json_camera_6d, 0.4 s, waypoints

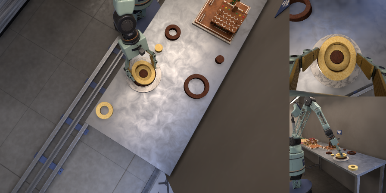R -8 -142 1072, 23 54 81, -86 51 -9, 130. Base. Camera 1110, 1 -17 -99
{"arm": {"position": [-0.008, -0.142, 1.072], "rotation": [0.460, 0.673, -0.579, -0.858, 0.506, -0.094], "gripper": 0.130}, "base": [0.000, 0.000, 0.000]}

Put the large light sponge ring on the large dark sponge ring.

{"arm": {"position": [-0.009, -0.143, 1.073], "rotation": [0.460, 0.671, -0.581, -0.858, 0.506, -0.095], "gripper": 0.164}, "base": [0.000, 0.000, 0.000]}
